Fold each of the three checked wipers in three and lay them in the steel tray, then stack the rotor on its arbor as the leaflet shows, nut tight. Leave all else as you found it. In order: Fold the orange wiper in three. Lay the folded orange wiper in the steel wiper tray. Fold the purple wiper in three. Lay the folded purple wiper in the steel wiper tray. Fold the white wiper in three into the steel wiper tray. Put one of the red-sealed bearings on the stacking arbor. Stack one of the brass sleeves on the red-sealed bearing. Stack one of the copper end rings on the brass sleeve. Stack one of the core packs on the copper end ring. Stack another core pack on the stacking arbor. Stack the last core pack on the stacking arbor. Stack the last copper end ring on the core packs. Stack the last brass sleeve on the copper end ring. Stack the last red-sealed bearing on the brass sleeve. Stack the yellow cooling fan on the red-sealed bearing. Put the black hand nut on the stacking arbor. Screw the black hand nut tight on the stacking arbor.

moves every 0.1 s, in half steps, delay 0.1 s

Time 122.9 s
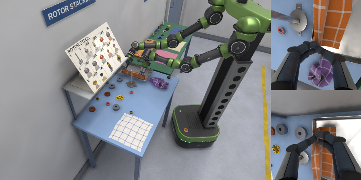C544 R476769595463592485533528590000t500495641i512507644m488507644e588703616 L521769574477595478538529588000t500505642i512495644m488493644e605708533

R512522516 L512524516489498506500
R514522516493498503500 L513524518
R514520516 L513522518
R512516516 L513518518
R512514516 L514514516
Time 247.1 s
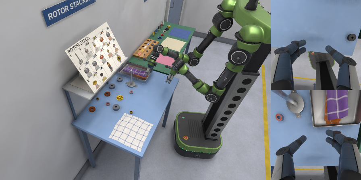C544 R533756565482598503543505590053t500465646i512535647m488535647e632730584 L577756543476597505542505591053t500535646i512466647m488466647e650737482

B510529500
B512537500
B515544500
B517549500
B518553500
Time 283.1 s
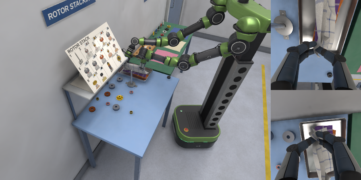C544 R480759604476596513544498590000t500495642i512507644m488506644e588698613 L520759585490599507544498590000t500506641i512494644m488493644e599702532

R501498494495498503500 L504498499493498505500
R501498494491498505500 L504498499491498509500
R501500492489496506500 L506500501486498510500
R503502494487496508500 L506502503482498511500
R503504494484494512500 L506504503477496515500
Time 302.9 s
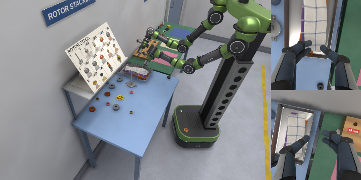C544 R512752636459591502513503599033t500474646i512525647m488524647e617724628 L529761600469595507541507591023t500520646i512481647m488481646e614714535

L512478490
L507488493
hold
hold
hold
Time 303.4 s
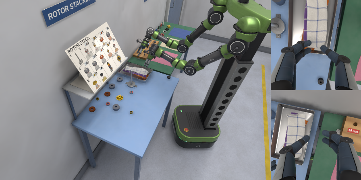C544 R512752636459591502513503599033t500474646i512525647m488524647e617724628 L531757598469595508540506591024t500521646i512480647m488480646e615716534

L501498496
R502498498502498502500 L501500492500498500500
R502498500504496503500 L498502486
R502498502507494505500 L497504477
R502500502511492508500 L497504469502496500500
R501500504513490508500 L496506459502494500500
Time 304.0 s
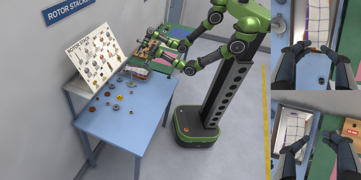C544 R512752637458590503511501599033t500474646i512525647m488524647e617724628 L531757596469595507539506592024t500521646i512480647m488480646e615716533

R501500504517488511500 L496508451502494500500
R503500507519486511500 L495512443502492500500
R503502507522482514500 L492512434504492501500
R503500509524480516500 L493514426504490501500
R503500507527478518500 L495516418504488501500
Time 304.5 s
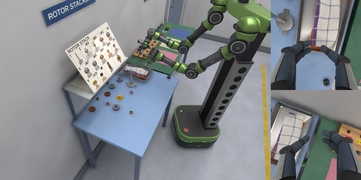C544 R512752638450586510501490599033t500474646i512525647m488524647e620725627 L529759585469595508535504594024t500521646i512480647m488480646e617719528

R505500507531476521500t500499500m500501500 L498516411504488501500
R507500505533474521500 L501516405504486503500
R507498505535472520500i500501500 L503516401504486503500
R508498503536470518500 L507516402506486503500
R510496500536470518500t500499500m500501500 L510516400506486503500
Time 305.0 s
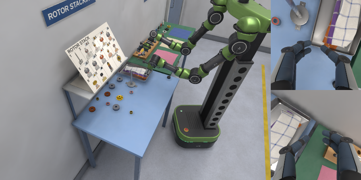C544 R512752640436575517487468594035t500473646i512525647m488525647e625728625 L529763567467594507526502597024t500521646i512480647m488480646e623725519

R512494498536470518500 L514514401504486501500
R512492498536470518500i500501500 L517512402504486501500
R513492496536468516500 L521510404504486503500
R513492496538468516500 L523508406504486503500
R515490494538468514500 L526508409504486503500
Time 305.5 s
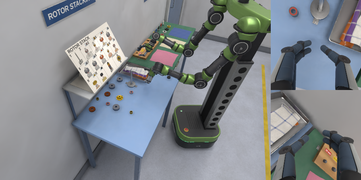C544 R514751640424562519473443578036t500473646i512526647m488526647e631731623 L532766548465593508517498599024t500521646i512480647m488480646e631730511

R517490493537468512500t500499500m500501500 L528506411504486503500
R520490491537466510500 L532506414504486503500
R520492487537466510500i500501500 L535504416504486503500
R523492485537466510500 L539504419504486503500
R525492486537466510500m500501500 L541502421504486503500
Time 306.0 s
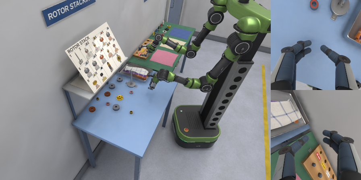C544 R517749638415551514464424553038t500472646i512527647m488527647e637733621 L537767530463592507507496600024t500521646i512480647m488480646e641734505

R527496486537466508500 L542500426504486503500
R527496486536466506500t500499500i500501500 L544500428503486505500
R529498484536466504500 L545498430501486504500
R531498485536466504500m500501500 L547496432501486504500
R533500483536466502500 L549494435503486505500
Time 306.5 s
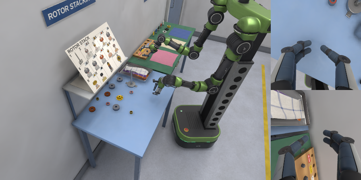C544 R521748635410544505458412522039t500471646i512528647m488528647e644735619 L546767515460591505498493600024t500521646i512480647m488480646e652736502

R535498483536466502500t500499500i500501500 L550492437503486505500
R537498482536466502500 L554492442504486503500
R537498484536466500500m500501500 L555490444502486502500
R539500484537464498500 L561488447502486502500
R539502486537464496500i500501500 L565484445501484504500
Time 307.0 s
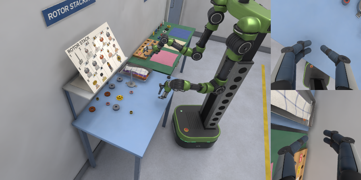C544 R528748632410543494458410489041t500470646i512529647m488529647e651736617 L556766503457590504488490599024t500521646i512480647m488480646e663737503

R543504486537464496500 L567482446501484504500
R545506487537466496500t500499500 L567482450501486504500
R547506487537466496500 L559482457501486504500
R547508487535466493500m500501500 L548486467501486504500
R548506489536466491500 L532490479
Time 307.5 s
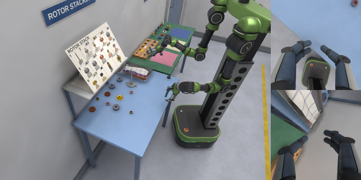C544 R537750629414548484462418456042t500470646i512529647m488529647e657737615 L569762493454589500479488597024t500521646i512480647m488480646e674737507

R550508492536466489500t500499500i500501500
R552508494536466489500 L507498497500496500500
R553510496536466487500m500501500
R555508498536468487500
R557508501536468487500
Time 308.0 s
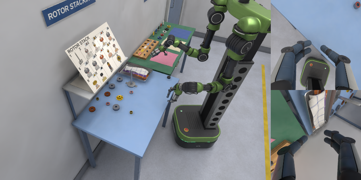C544 R547752627423559478471435430044t500469646i512530647m488530647e664737614 L571761491453588499475488596024t500521646i512480647m488480646e678737509

R556508503534468487500
R558506505535468485500t500499500i500501500m500501500
R558506507535468483500
R557504509533470481500
R553504510531474483500
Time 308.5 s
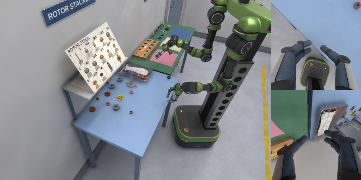C544 R559754628434572478484458411046t500468646i512531647m488531647e671737613 L571761491453588499475488596024t500521646i512480647m488480646e678737509

R551502510529476484500t500499500i500501500m500501500
R547502509525478486500
R543500511523480485500
R537500510520484487500
R533500509516486490500
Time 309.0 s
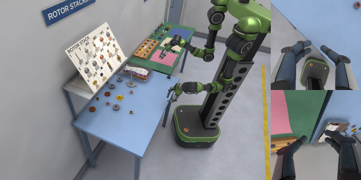C544 R568754630446582483495476403047t500467646i512531647m488532647e676737612 L571761491453588499475488596024t500521646i512480647m488480646e678737509

R527500508513488492500
R523500508511490494500
R517500507509492495500
R512500504
hold
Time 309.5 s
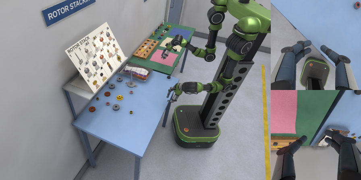C544 R573755632452586486502485401047t500467646i512531647m488532647e679736612 L571761491453588499475488596024t500521646i512480647m488480646e678737509

R504498501
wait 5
R502500502 L502500500
hold
hold
hold
hold
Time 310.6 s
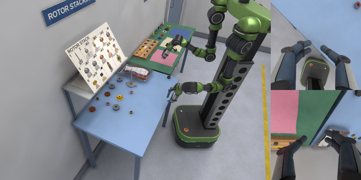C544 R573755632452587486502485401047t500467646i512531647m488532647e680736612 L571762491453588499475488596024t500521646i512480647m488480646e678737509

B500509495
B501523487
B502538479
B503548475
L500502490 B503551473
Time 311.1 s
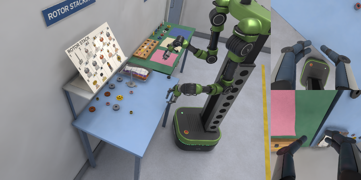C544 R577755627451587488498485401047t500467646i512531647m488532647e682736603 L568761485453588500479489597024t500521646i512480647m488480646e676737500

B503547475
B503538479
B502524487
B501510495
B504508499
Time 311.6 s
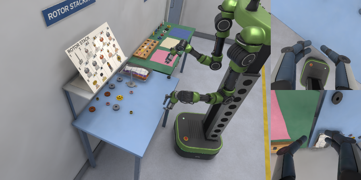C544 R580755612451587492490486401047t500467646i512531647m488532647e684736580 L561762472454588505486488598024t500521646i512480647m488480646e670737478

B510517500
B516529500
B521540500
B526548500
B528553500
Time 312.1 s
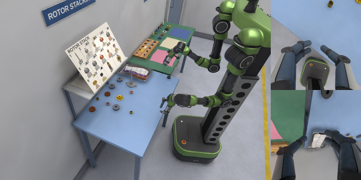C544 R572755600450586492490485402047t500467646i512531647m488532647e676736569 L552761460453588504486488598024t500521646i512480647m488480646e662737467

B529555500
B529553500
B527549499
B523544499
B519536500
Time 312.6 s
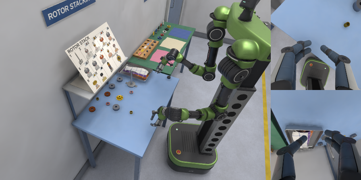C544 R553755572451587492490486402047t500467646i512531647m488532647e658736542 L533762433454588504487488598024t500521646i512480647m488480646e643737439

B514526500
B508514500
B504506500
B508507500
B518516500
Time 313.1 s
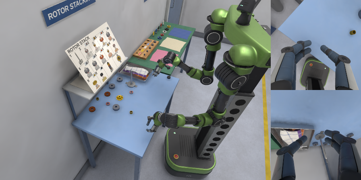C544 R547755563450587492490485402047t500467646i512531647m488532647e650736530 L527761423453588504487488598024t500521646i512480647m488480646e636737428

B528526500
B536534500
B541539500
B544542500
B544541500
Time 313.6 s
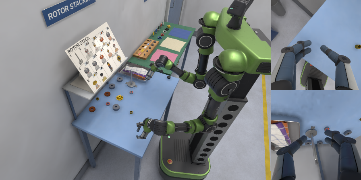C544 R527755548451587492490486402047t500467646i512531647m488532647e633736517 L507762408453588504486488598024t500521646i512480647m488480646e618737415

B541538500
B535534500
B529528500
B520519501
B510510501
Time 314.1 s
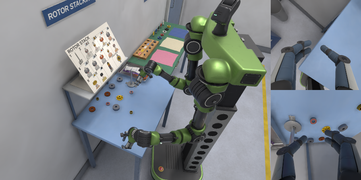C544 R505755531451587493490486402047t500467646i512531647m488532647e610736499 L485762391454588505486488598024t500521646i512480647m488480646e596737397

hold
hold
hold
hold
hold
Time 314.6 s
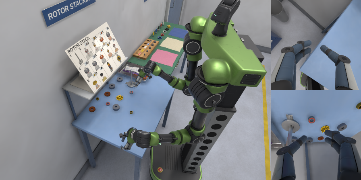C544 R505755531450586492490485402047t500467646i512531647m488532647e608736497 L485761391453588504486488598024t500521646i512480647m488480646e593737395

hold
hold
hold
R504500501
R498508502500494500500
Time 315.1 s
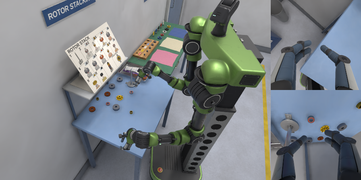C544 R504755530451587492490485402047t500467646i512531647m488532647e607736497 L485762390453588504486488598024t500521646i512480647m488480646e593737395

R491518503500488500500
R485532504500478500500
R479544505500472500500
R477552506500466500500
R474556508500464502500
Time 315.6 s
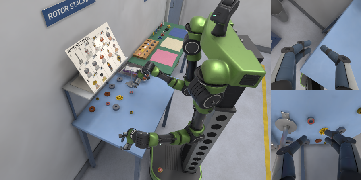C544 R501760530452587486502485401047t500467646i512531647m488532647e607736497 L484762390453588504486488598024t500521646i512480647m488480646e593737395

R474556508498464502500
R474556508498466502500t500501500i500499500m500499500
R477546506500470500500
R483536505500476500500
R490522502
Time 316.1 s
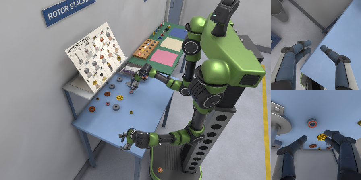C544 R496771532457587474526484405046t500468646i512531647m488531647e603737496 L484762390453588504486488598024t500521646i512480647m488480646e593737395

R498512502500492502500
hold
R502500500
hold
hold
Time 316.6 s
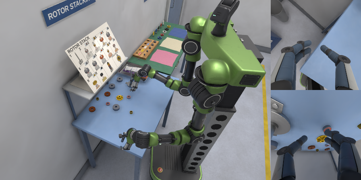C544 R495774532458586472531484406046t500468646i512531647m488531647e602737497 L485762390453588504486488598024t500521646i512480647m488480646e593737395

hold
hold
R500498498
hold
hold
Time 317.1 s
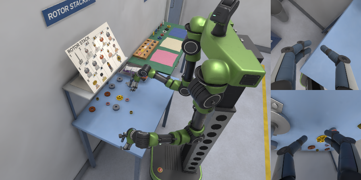C544 R495774532458586472531484406046t500468646i512531647m488531647e601737497 L484762390453588504486488598024t500521646i512480647m488480646e593737395

hold
R498500488
R494500473
R487500451
R481498438
R477498430
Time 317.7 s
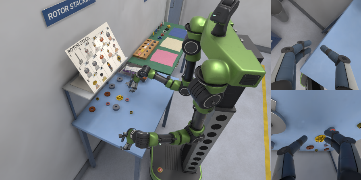C544 R493774528458586472531484406046t500468646i512531647m488531647e602737497 L484762390453588504486488598024t500521646i512480647m488480646e593737395

R475498427500500500500
R475502427
R477508430
R481514440
R485516455
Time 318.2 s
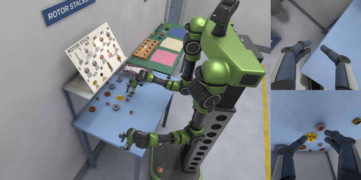C544 R488774514458587472530485406046t500468646i512531647m488531647e601737500 L484762390453588504486488598024t500521646i512480647m488480646e593737395

R492512472
R496506485
hold
hold
hold
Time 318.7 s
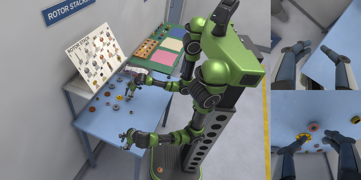C544 R486776508458586472530485406046t500468646i512531647m488531647e600737500 L485762390453588504486488598024t500521646i512480647m488480646e593737395

R502508500
R502514500
R502524500
R502528500
R502528500
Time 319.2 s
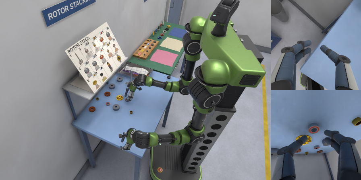C544 R486779508458586472531484406046t500468646i512531647m488531647e600737500 L485762390453588504486488598024t500521646i512480647m488480646e593737395

R504524501
R504516501
hold
R502502500
hold
hold
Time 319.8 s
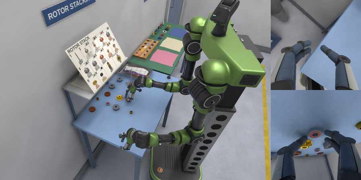C544 R486783508458586472531485406045t500468646i512531647m488531647e601737500 L485762390453588504486488598024t500521646i512480647m488480646e593737395

hold
R502502500
R502504500
hold
R502506500
Rt500499500
R502500500500500500500
Rt500499500
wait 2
Rt500498500
hold
Rt500499500i500499500m500499500
R500500498t500502500i500497500m500498500
R500500498504500501500t500506499i500495499m500495499
Rt500510498i500492498m500492498
Rt500515496i500489497m500488497
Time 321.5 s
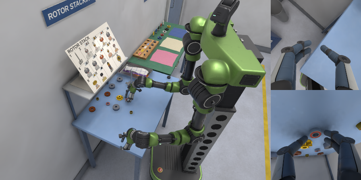C544 R486783508458586473531486406041t500470645i512528647m488529647e601737500 L484762390453588504486488598024t500521646i512480647m488480646e593737395

Rt500511497i500491498
Rt500494502i500504501m500504501
Rt500492503i500502501m500505502
Rt500492503i500502501m500505502
Rt500497501i500501501m500502501
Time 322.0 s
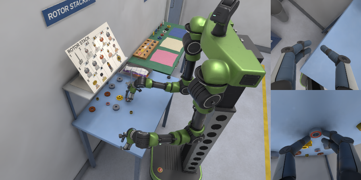C544 R486783508457587474531487406032t500475645i512526646m488523646e601737500 L485762390453588504486488598024t500521646i512480647m488480646e593737395

Rt500504499i500497500m500498500
Rt500510497i500493498m500493498
Rt500516495i500489497m500489497
Rt500513496i500489497m500490497
Rt500505499i500493498m500497500
